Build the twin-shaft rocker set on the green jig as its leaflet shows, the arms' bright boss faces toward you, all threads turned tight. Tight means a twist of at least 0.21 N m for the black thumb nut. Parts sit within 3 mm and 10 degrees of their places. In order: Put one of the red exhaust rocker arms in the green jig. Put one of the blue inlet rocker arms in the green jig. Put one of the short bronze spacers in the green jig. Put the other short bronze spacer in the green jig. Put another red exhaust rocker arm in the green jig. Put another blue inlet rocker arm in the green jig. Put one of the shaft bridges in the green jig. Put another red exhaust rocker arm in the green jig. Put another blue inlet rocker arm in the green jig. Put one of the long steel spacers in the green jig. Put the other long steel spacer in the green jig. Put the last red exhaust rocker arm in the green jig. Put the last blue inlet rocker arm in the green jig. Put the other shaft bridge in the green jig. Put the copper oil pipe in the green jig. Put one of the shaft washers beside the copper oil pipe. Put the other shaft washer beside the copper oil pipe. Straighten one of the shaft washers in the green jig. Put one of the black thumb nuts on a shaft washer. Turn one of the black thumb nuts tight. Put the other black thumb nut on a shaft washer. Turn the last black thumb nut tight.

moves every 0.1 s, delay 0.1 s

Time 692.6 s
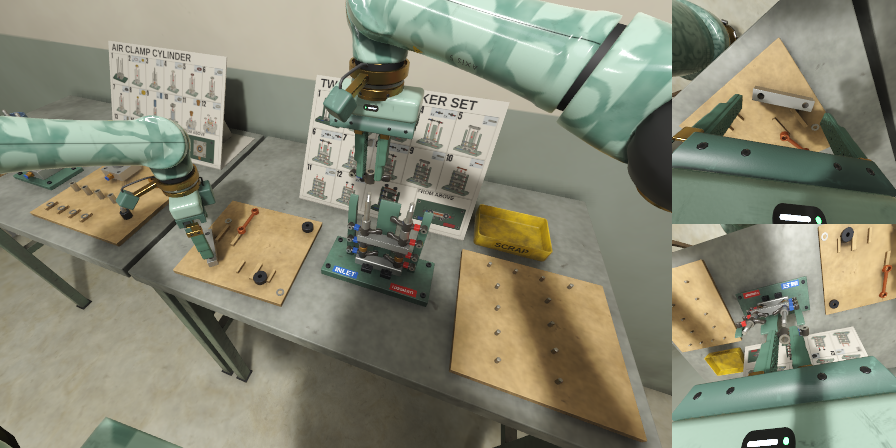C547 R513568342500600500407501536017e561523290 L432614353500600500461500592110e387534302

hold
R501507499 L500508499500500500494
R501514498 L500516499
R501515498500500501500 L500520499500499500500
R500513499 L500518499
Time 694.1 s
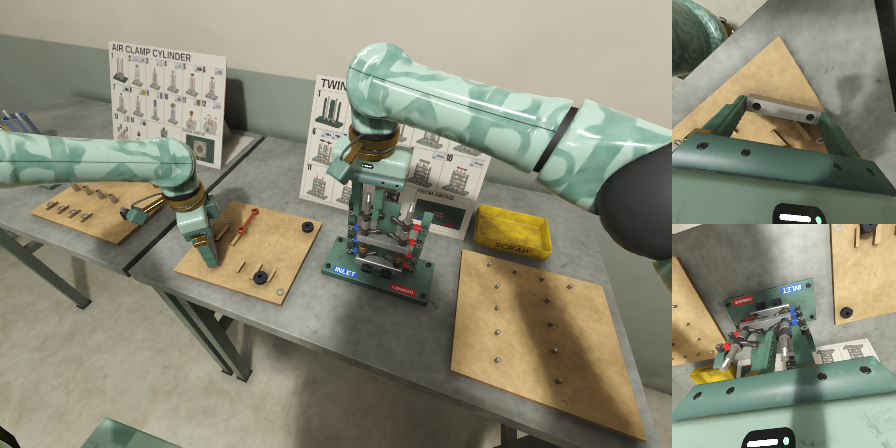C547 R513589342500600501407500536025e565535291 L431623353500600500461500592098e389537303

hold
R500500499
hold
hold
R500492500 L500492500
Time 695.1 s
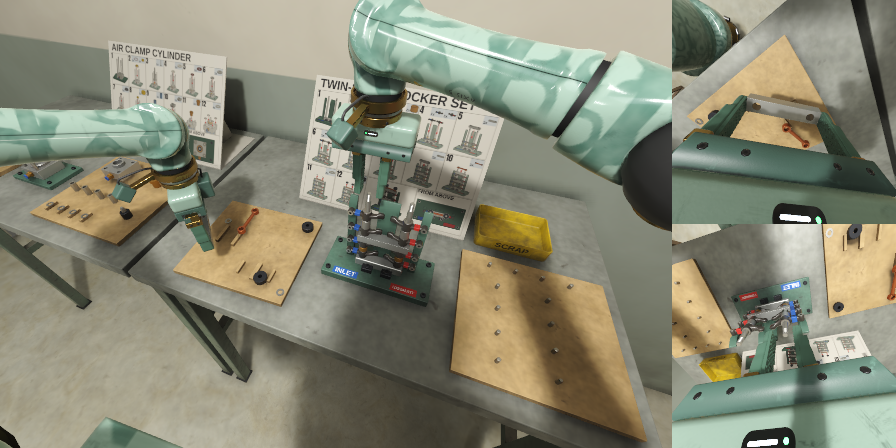C547 R514574342500600500406500535041e564527290 L434606352501600501459500591098e387532301

R531486482499478500500 L528441497499495501500
R544499476499469500500 L530442496500494501500
R551506471499464500500e559519485 L535446495500492501500
R554507469499462500500e558522480 L541450494499491500500
R555508469499461500500e555523475 L548458493499489500500
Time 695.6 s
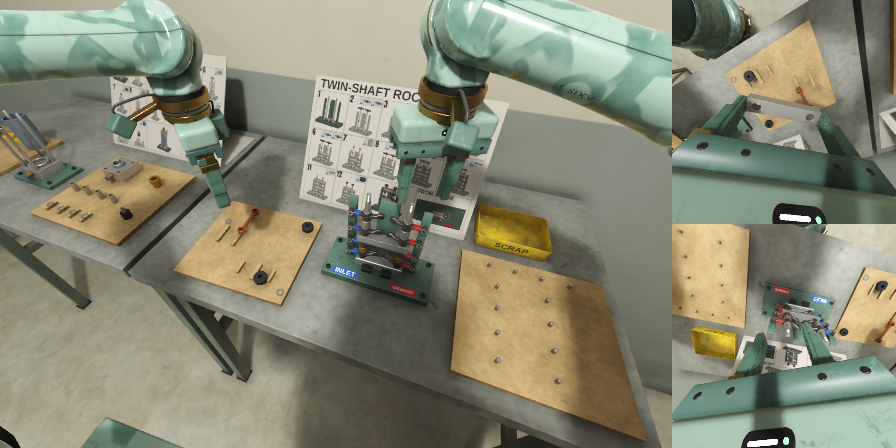C547 R535570330499600501401500484050e586528285 L450576350500600500448500585098e393518304

R555508468498460499500e549523472 L554468493500487500500
R555508468498460499500e545522468 L558478492500485500500
R554507469499461500500 L561487491500484500500
R551507470499464500500e538513462 L563495491501483500500
R545507474498468499500e532505464 L563501491501483499500
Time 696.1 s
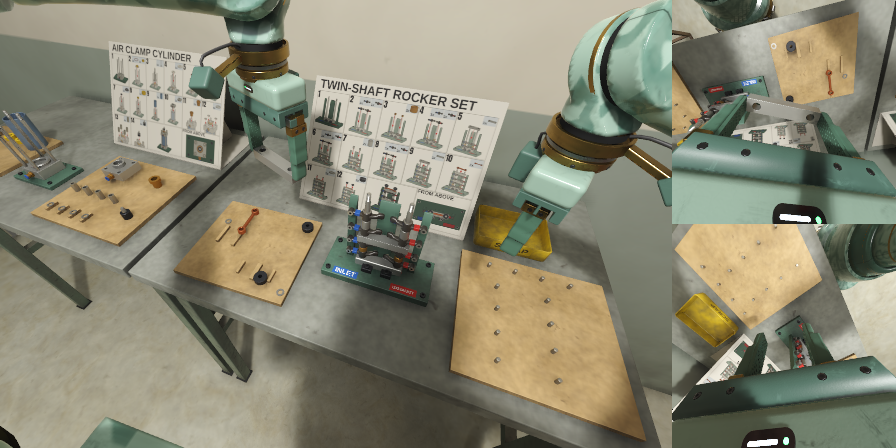C547 R561574315499600501432500427050e613540269 L478564347499600499429500571098e416502311

R533505480498476499500e522501472 L563505491501483499500e553498510
R520503488499485499500e513501482 L562506492500484499500
R509501494 L558507493500485499500e552508506
R503501498500498500500 L552507493501486499500e544512504
L538505495501489499500
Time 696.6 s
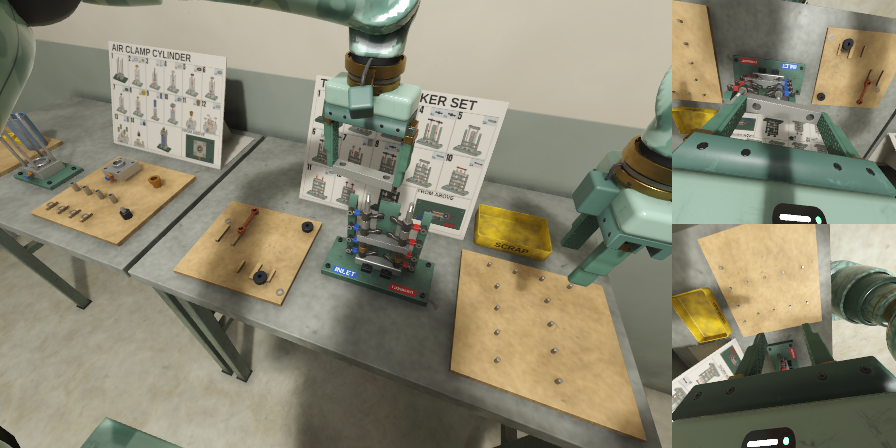C547 R577576306500600500464500407050e624541256 L512566342499600499411499545098e446501315

L523503496501494499500
L510501498500497499500
R499499499 Le501504502
hold
hold
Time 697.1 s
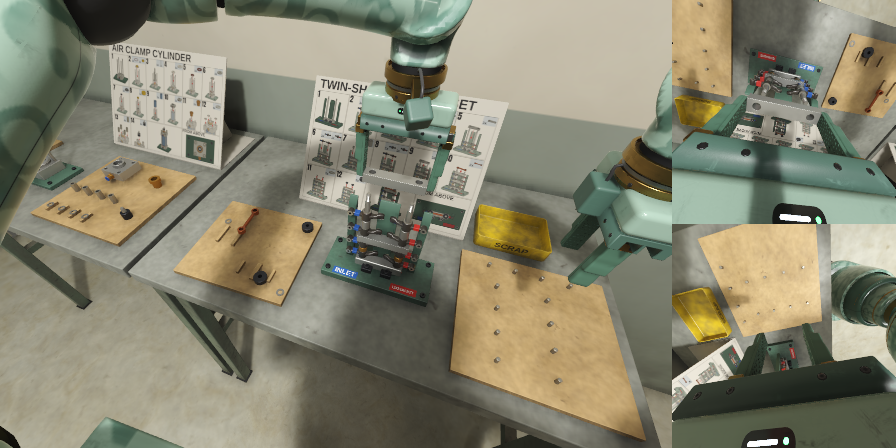C547 R577576306500600501464500407050e624542256 L524568340500600500406500535098e456504315

hold
hold
L500499500
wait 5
L499500499
R499500499
hold
hold
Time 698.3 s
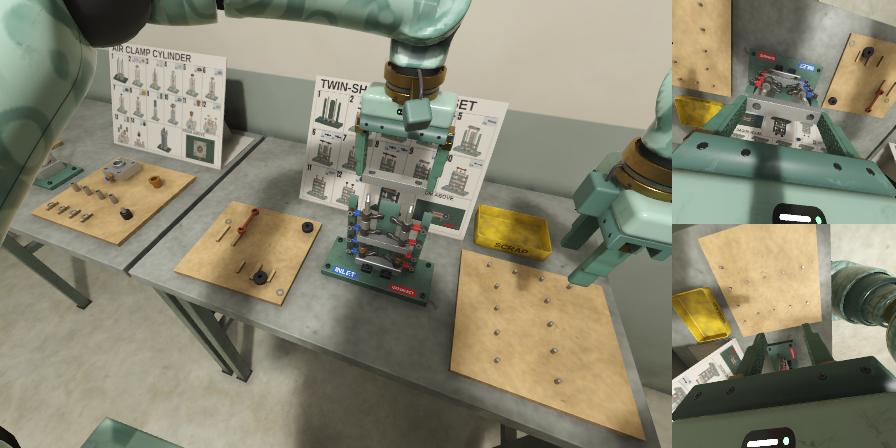C547 R577576306500600500464500407050e624542256 L523568340500600500406500535098e456504315

hold
R500499500 L499505500
L498512499
L498515499
L499514500
L500514499
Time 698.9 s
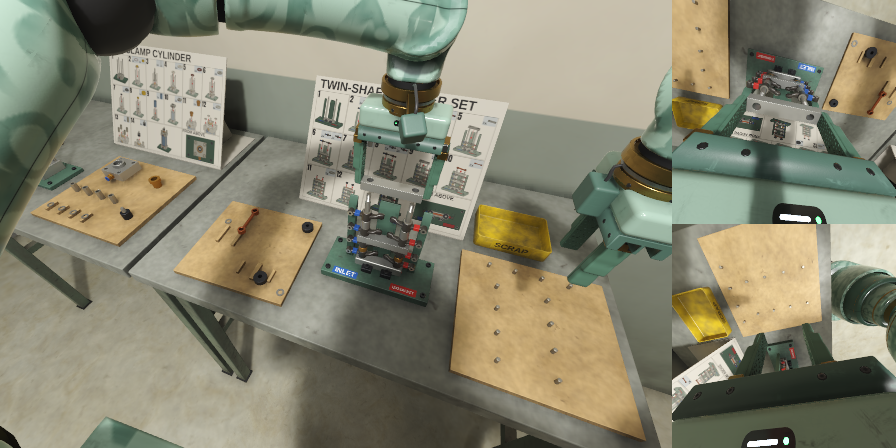C547 R577576306500600500464500407050e624542256 L523572340500600500406500535098e455506316

L500514499
L500516499
L499518500
L499515500
L500511499
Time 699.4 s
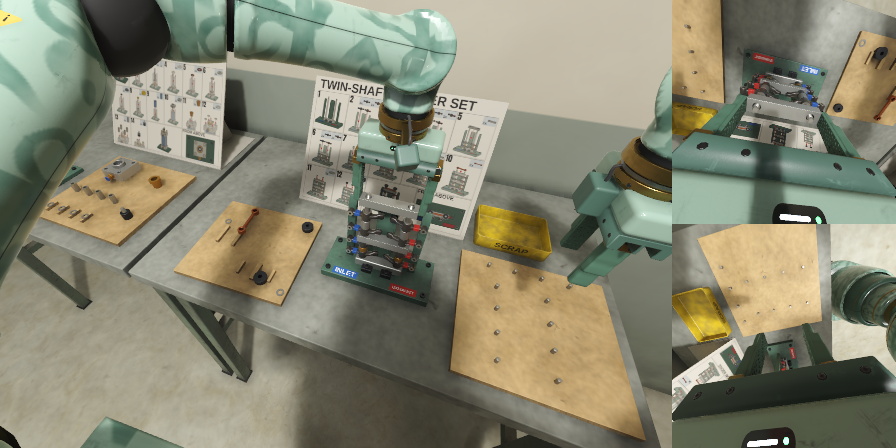C547 R577576307500600500464500407050e624542256 L523581340500600500406500535098e456511318

L500506499
L500501499500500500510
L500499499500500500507
hold
hold
